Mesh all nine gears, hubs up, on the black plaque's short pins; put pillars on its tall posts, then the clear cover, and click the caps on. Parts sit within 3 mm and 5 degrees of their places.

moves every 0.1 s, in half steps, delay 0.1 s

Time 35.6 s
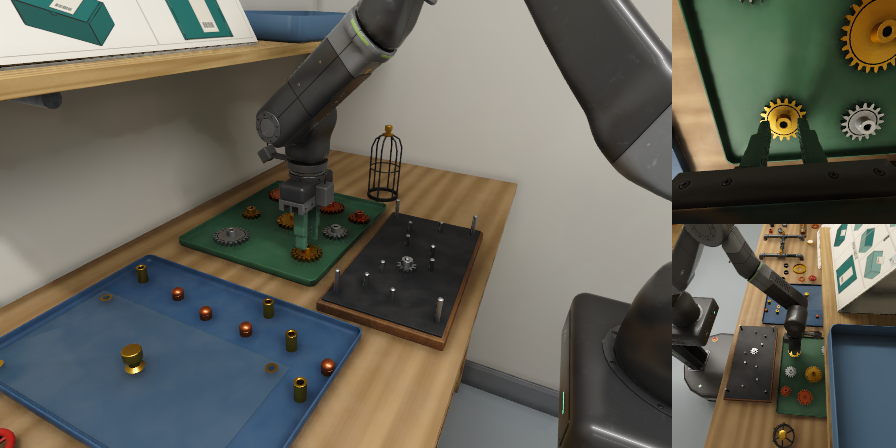C527 R490601426500600500545500589030e528471381

R501508497
hold
hold
R502498499500502500470
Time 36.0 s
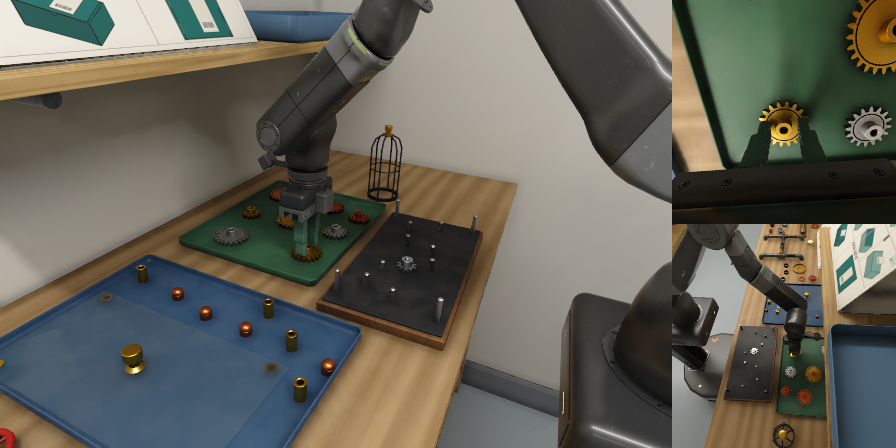C527 R490603426500600500545500589030e528472381

hold
R500498500500500500500
hold
R502494499
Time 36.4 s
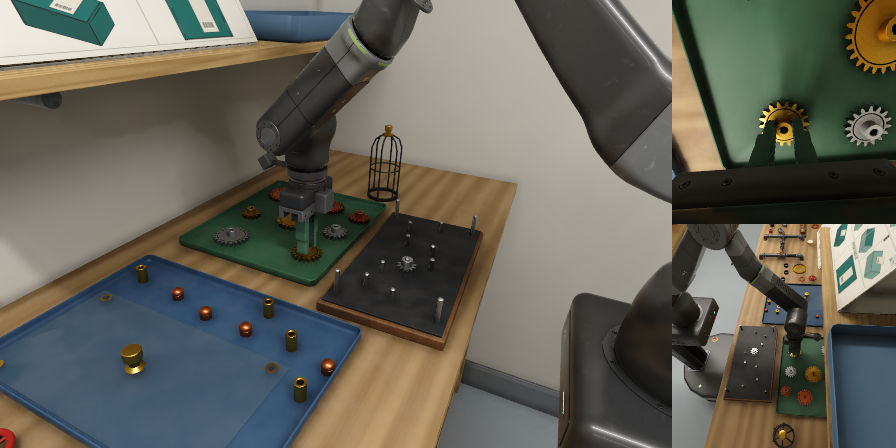C527 R490603426500600500546500589018e528472381

R502476499
R506456498
R526442490
R552436480
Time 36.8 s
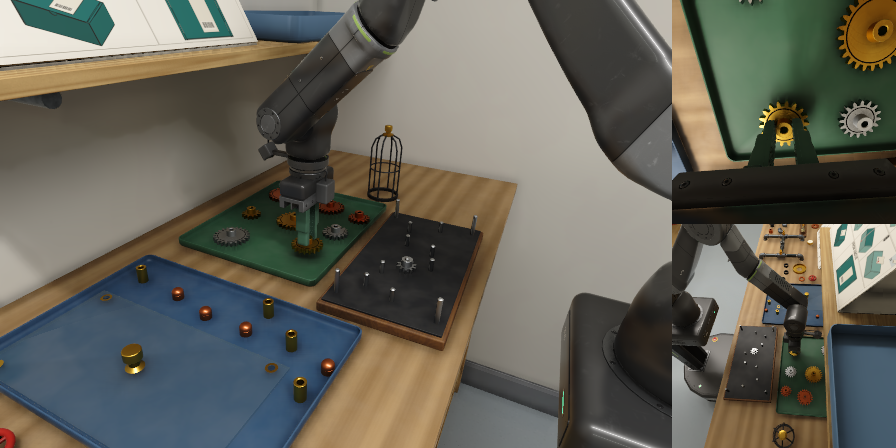C527 R491597426500600500545500589018e530469380

R576436474
R589444470
R597462468
R602478466
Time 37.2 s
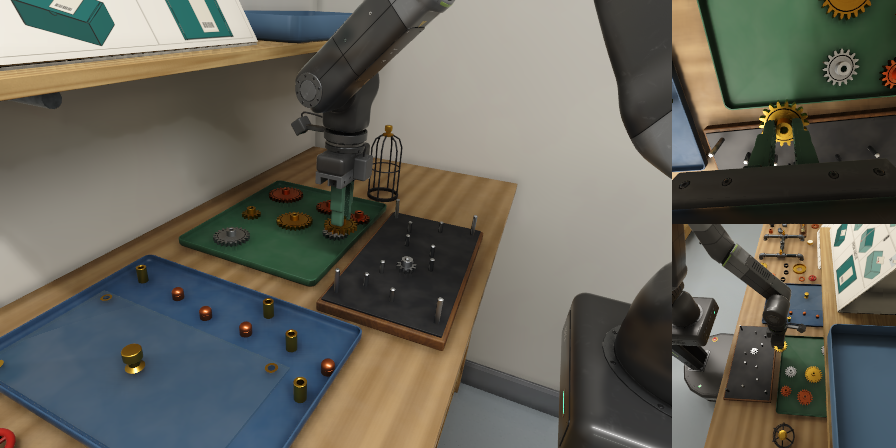C527 R511584419499600500545500589018e546453373

R602492464
R601500466
R597508468
R591510470
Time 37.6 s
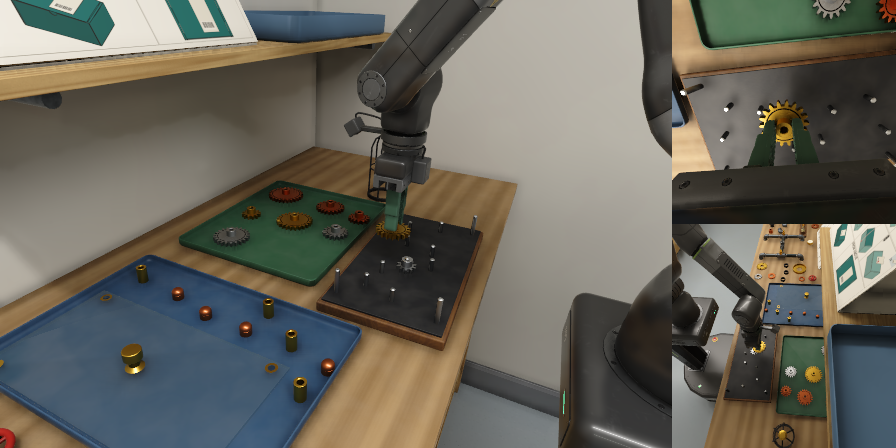C527 R530583413499600500545500589018e555447370

R574512474
R552510480
R528506489
hold
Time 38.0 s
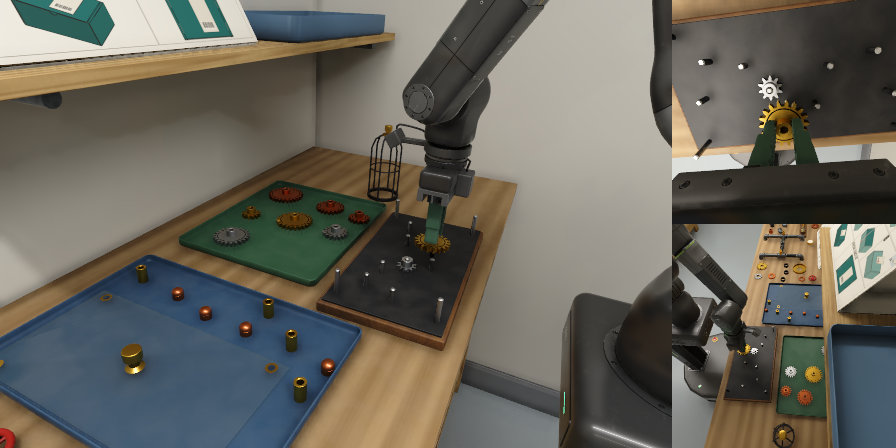C527 R545586408500600500545500589018e561445370

hold
hold
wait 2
R501516497
R501534497
